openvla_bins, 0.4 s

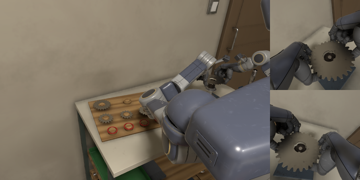R 445 -47 1069, -40 80 44, -29 -57 77, 11, tips 17 28 106, 17 66 108, 6 43 74, -10 40 66, -21 39 60. L 361 -38 1053, 29 75 59, 9 59 -80, 11, tips 17 -28 106, 17 -66 108, 6 -43 74, -10 -40 66, -21 -39 60. Base. Camera 1405, 4 -86 -51

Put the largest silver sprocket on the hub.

128 130 128 128 130 132 29 128 127 129 128 128 128 128 128 128 128 128 128 128 128 128 128 129 129 128 129 133 28 128 128 128 128 128 128 128 128 128 128 128 128 128 128 128 128 128 128
